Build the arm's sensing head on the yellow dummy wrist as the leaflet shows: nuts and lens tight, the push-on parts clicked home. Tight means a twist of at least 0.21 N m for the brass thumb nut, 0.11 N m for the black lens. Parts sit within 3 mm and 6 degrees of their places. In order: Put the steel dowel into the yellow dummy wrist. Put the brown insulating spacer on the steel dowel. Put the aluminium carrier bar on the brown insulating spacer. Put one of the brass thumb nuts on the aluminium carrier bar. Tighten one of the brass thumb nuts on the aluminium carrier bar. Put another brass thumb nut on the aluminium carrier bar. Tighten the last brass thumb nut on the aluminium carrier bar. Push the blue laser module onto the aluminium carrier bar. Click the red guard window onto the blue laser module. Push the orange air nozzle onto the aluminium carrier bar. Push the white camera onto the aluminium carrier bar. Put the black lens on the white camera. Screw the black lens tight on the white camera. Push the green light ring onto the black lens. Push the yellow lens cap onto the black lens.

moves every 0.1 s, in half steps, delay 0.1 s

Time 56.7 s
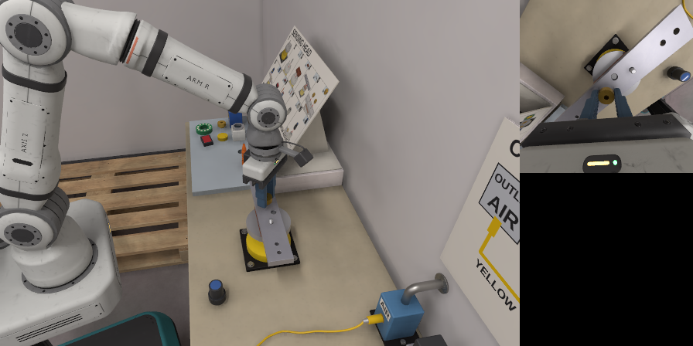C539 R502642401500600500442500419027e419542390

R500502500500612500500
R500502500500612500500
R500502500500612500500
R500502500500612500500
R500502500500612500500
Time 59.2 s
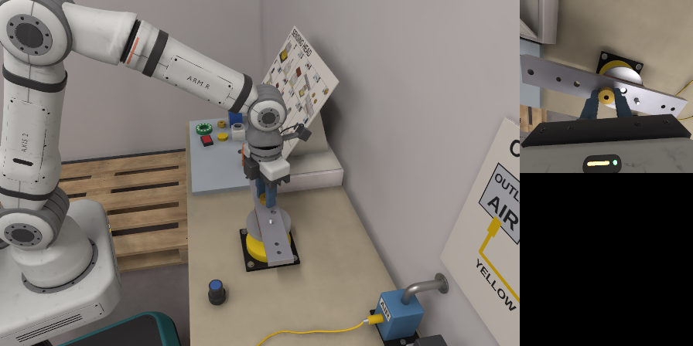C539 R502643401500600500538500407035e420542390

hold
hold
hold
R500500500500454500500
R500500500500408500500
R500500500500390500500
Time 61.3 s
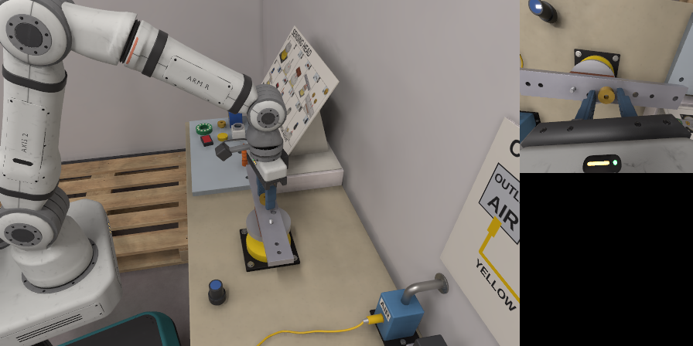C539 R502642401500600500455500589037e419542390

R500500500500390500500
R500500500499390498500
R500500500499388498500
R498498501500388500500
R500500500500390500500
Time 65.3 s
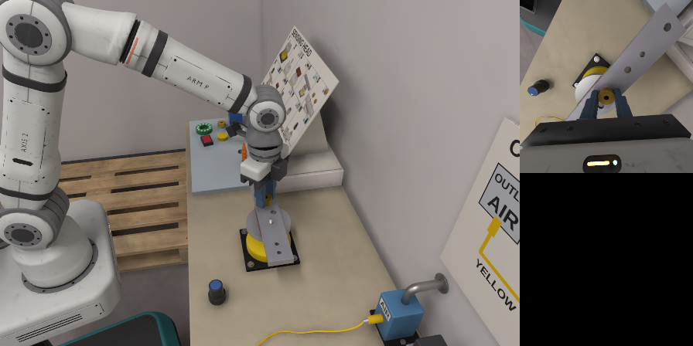C539 R502643401500600500567500574027e419542390

R502500499500610500500
R502500499500612500500
R500500497500612500500
R500500497500610500500
R499500498500610500500
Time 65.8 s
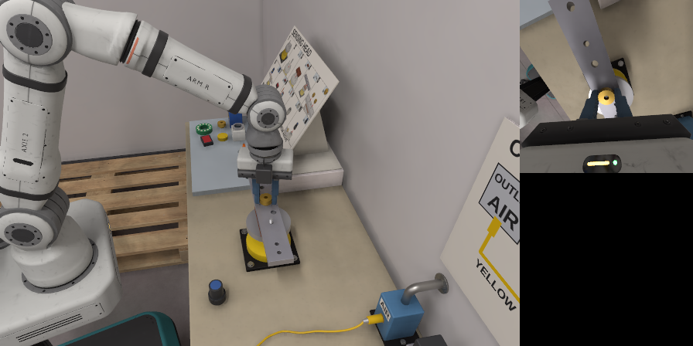C539 R502643401500600500598500480027e419542390

R499500498500612500500
R499500498500612500500
R499500498500604500510
R499500498500564500500
R499498498500524500500
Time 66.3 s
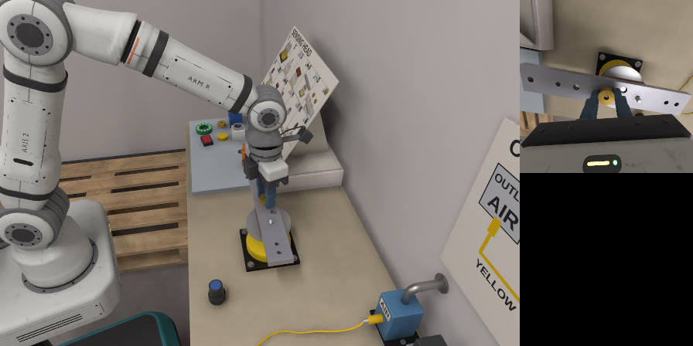C539 R502643401500600500537500407027e420542390

hold
hold
hold
R500500500500452500500
R500500500500406500500
R500500500500390500500
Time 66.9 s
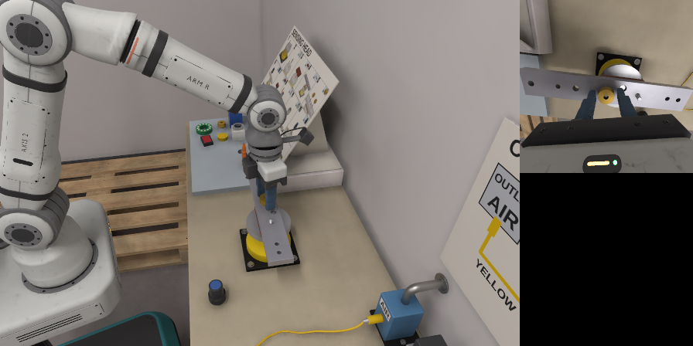C539 R502643401500600500555500416037e419542390

R500500500500390500500
R498500501500388500500
R498500501500388500500
R500500500500390500500
R500500500500390500500
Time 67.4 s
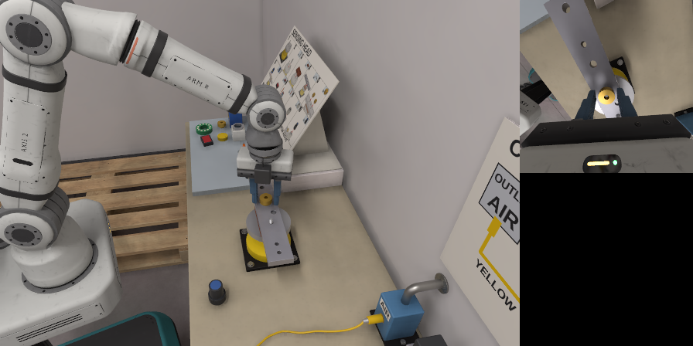C539 R502643401500600500600500495037e419542390

R500500500500388500500
R500498500500388500500
R500498500500390500500
R500500500500390500500
R500500500498388501500
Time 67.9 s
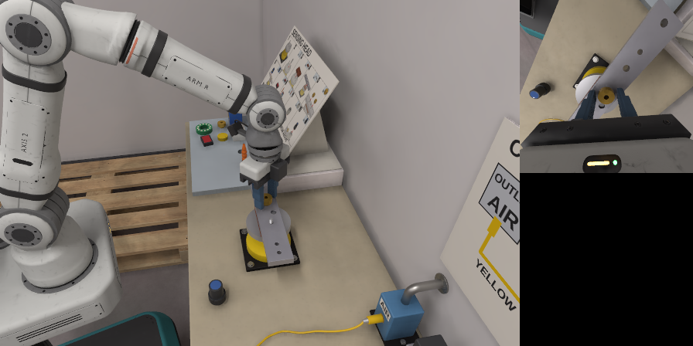C539 R502643401500600500555500584037e419542390

R500500500498388501500
R500500500500390500500
R499500498500390500500
R499500498500388500500
R500500500500388500500
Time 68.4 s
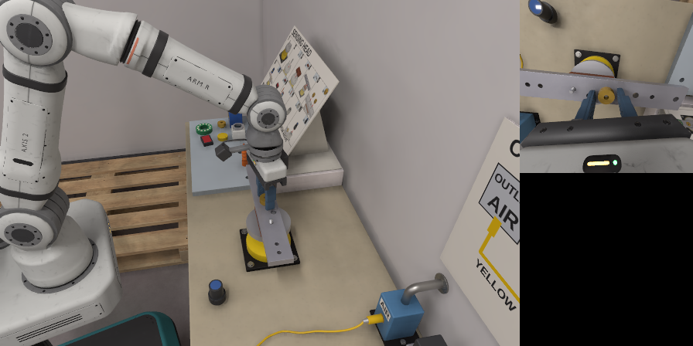C539 R502643401500600500446500584037e419542390

R500500500500390500500
R500500500500390500500
R500500500500388500500
R500498500500388500500
R500498500500390500500
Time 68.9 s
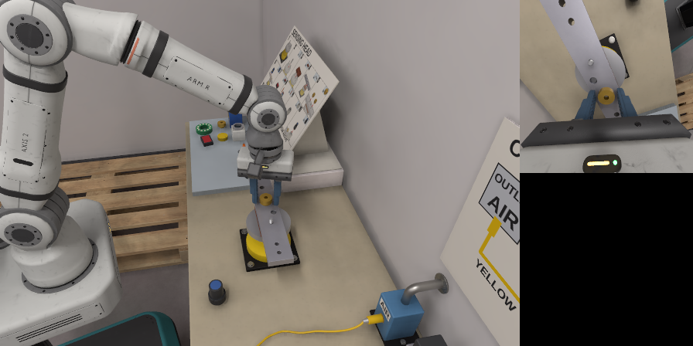C539 R502643401500600500400500494037e420542390

R500500500500390500500
R500500500500388500500
R500500500502388499500
R500500500502390499500
R500500500499398498500
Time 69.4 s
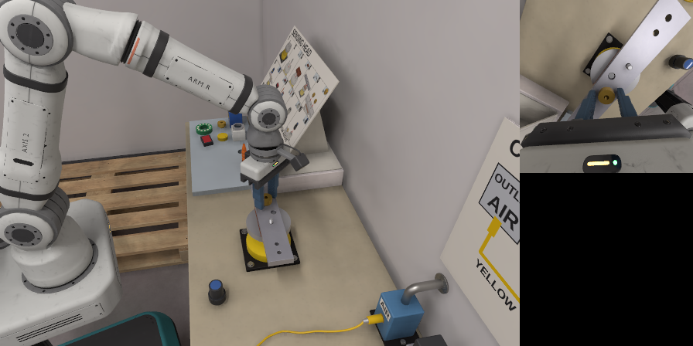C539 R502643401500600500446500416037e420542390

R500500500499436498500
R500500500500476500500
hold
R500500500500500500463
hold
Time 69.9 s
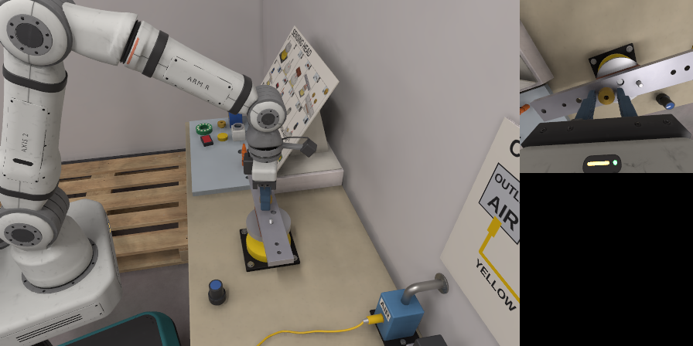C539 R502643401500600500493500400037e420542390

hold
hold
R500498500500508500500
R500500500500544500500
R500500500500584500500
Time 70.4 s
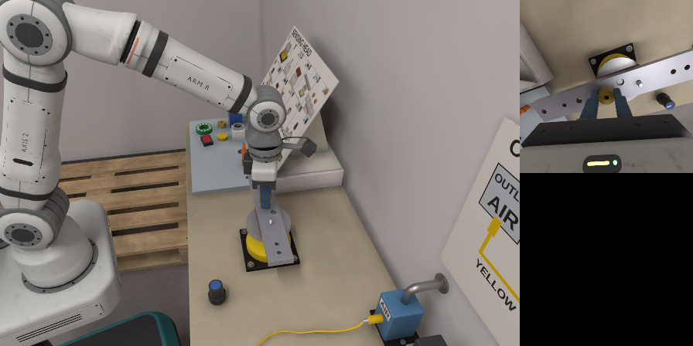C539 R502643401500600500491500400027e419542390

R500500500500602500500
R500500500500604500500
R500500500500604500500
R500500500500604500500
R500500500500604500500
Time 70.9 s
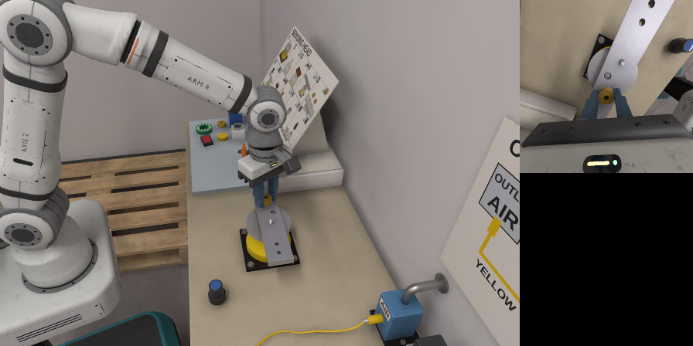C539 R502643401500600500412500453027e420542390

R500500500500604500500
R500500500500604500500
R500500500500606500500
R500500500502606499500
R500500500500604500500
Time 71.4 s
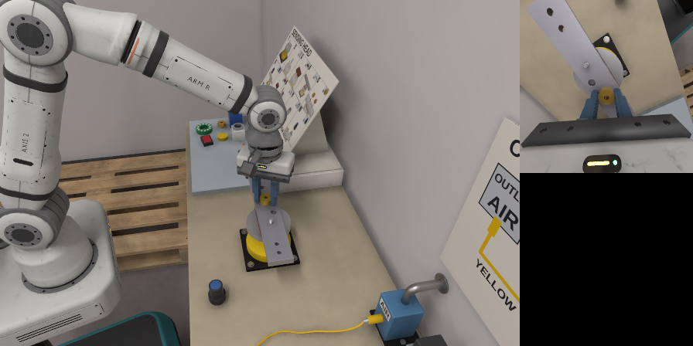C539 R502643401500600500408500539027e420542390

R500500500500604500500
R500500500500604500500
R500500500500604500500
R500500500500604500500
R500500500500606500500
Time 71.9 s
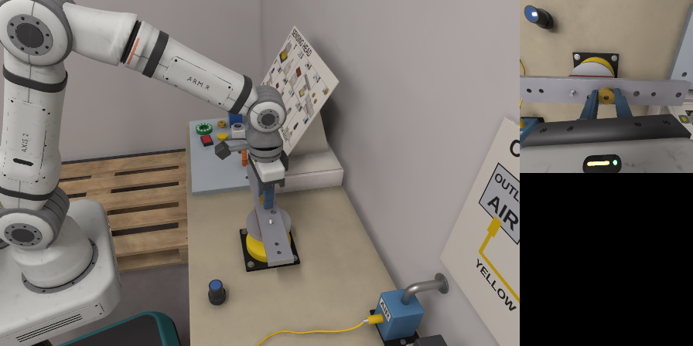C539 R502643401500600500481500598027e420542390

R500500500500606500500
R500500500500604500500
R500500500500606500500
R500500500500608500500
R500500500500604500500
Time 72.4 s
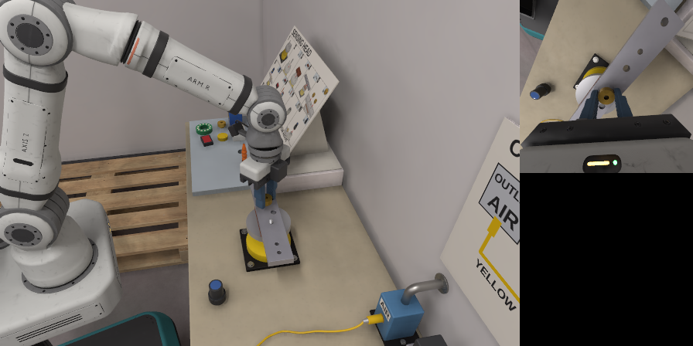C539 R502643401500600500578500563028e420542390

R500500500500588500500
R500500500500570500500
R500500500500548500500
R500498500500530500500
R500498500500516500500
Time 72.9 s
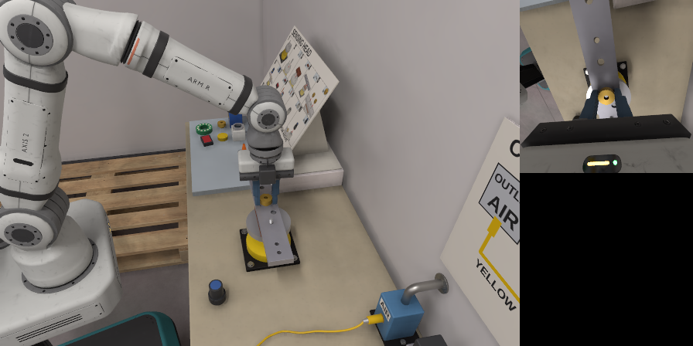C539 R502643401500600500600500505027e420542390

hold
hold
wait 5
R500496500500500500511
hold
hold
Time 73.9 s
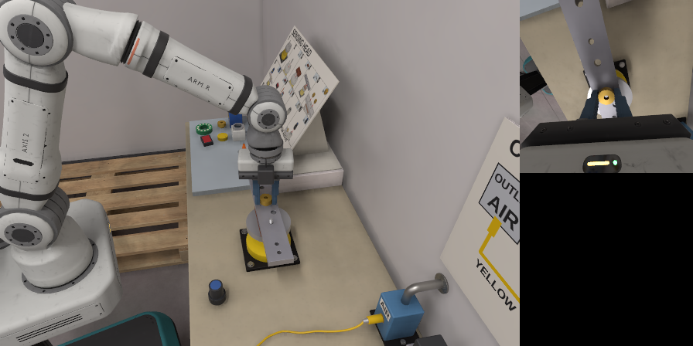C539 R502643401500600500600500499026e420542390

hold
hold
hold
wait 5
R499502498
hold
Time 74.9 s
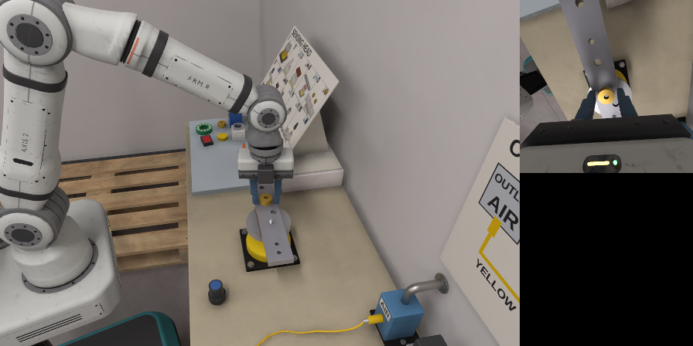C539 R502643401500600500600500499037e420542390

R500500500
hold
R500500500500492500500
R500500500500454500500
R500500500500414500500
R500500500500394500500
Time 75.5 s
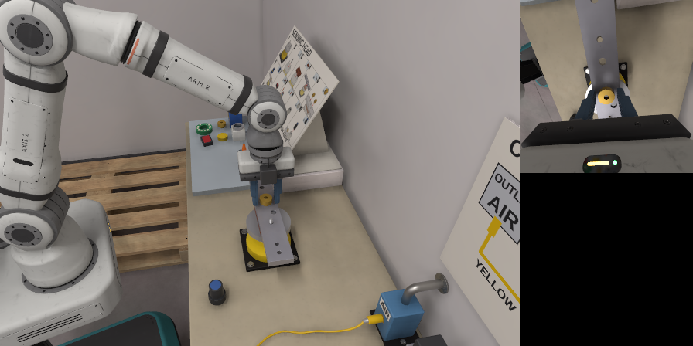C539 R502643401500600500597500522037e420542390

R500500500500388500500
R500500500500388500500
R500500500500390500500
R500500500500390500500
R500500500500388500500
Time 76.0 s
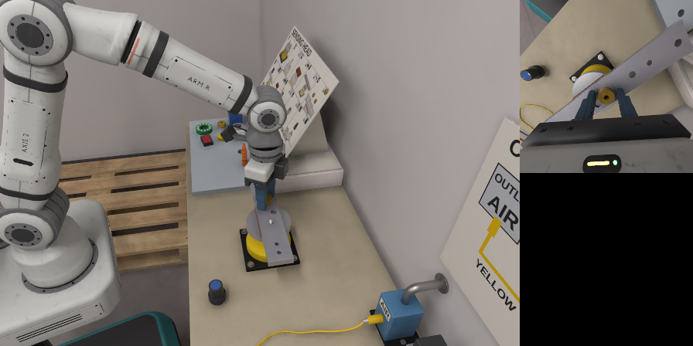C539 R502643401500600500520500598037e420542390

R500500500500388500500
R499500498500396500500
R499500498500436500500
R500500500500478500500
hold
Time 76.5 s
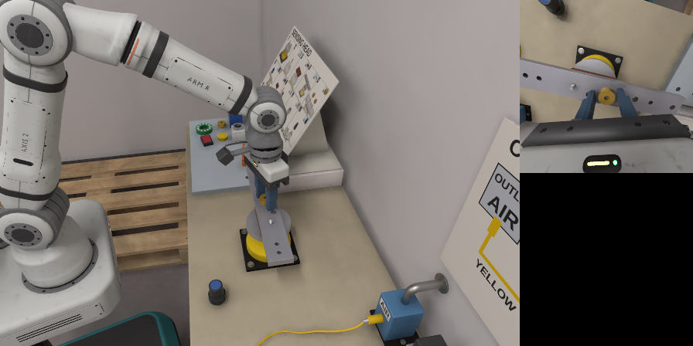C539 R502643401500600500451500587037e420542390

R500500500500500500463
hold
hold
hold
R500498500
hold
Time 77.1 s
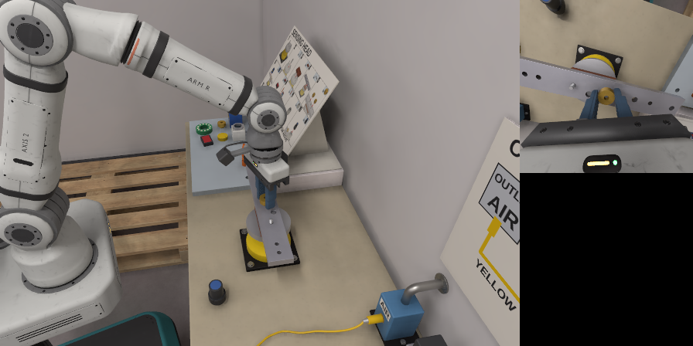C539 R502643401500600500451500587027e420542390

R500498500500508500500
R500500500500540500500
R500500500500576500500
R500500500500594500500
R500500500500596500500
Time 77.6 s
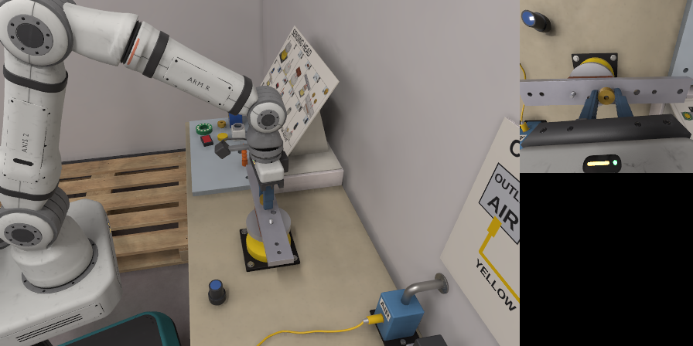C539 R502643401500600500495500600028e420542390

R500500500500596500500
R500500500500598500500
R500500500500598500500
R500500500500596500500
R498500501500596500500
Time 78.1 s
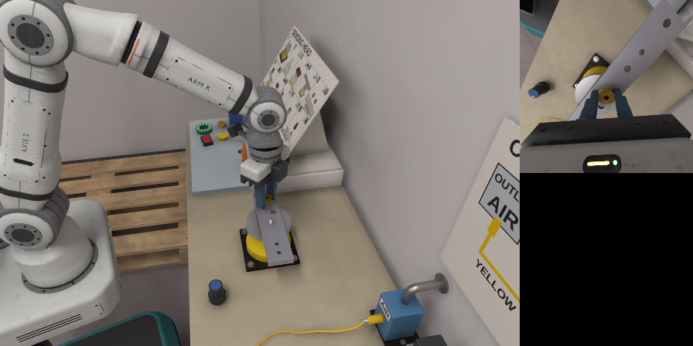C539 R502643401500600500568500573028e420542390

R500500500500594500500
R500500500500582500500
R500500500500568500500
R500500500500548500500
R500498500500530500500
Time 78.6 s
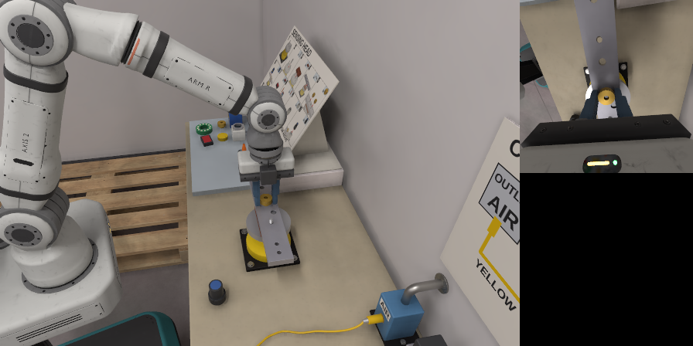C539 R502643401500600500600500506027e420542390

R500498500500516500500
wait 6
R500496500
hold
hold
R500496500500500500512
R500494500
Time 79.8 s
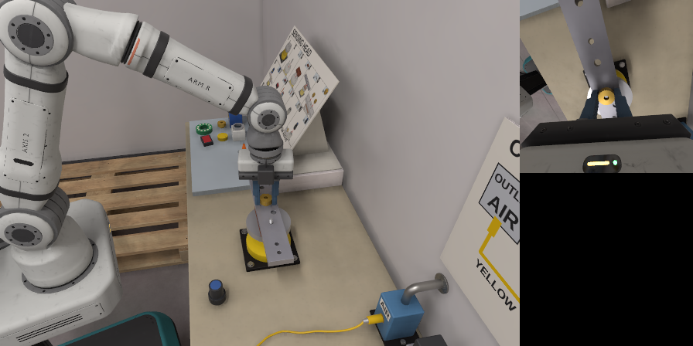C539 R502643401500600500600500499026e420542390

hold
hold
hold
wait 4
R500502500
hold
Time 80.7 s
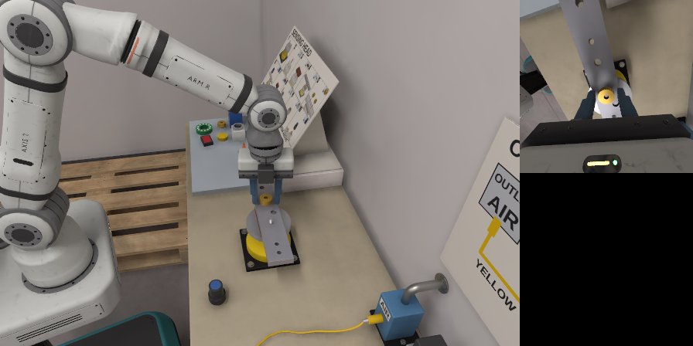C539 R502643401500600500600500499038e420542390

hold
hold
R499492498
R499482498500500500506
R498464501
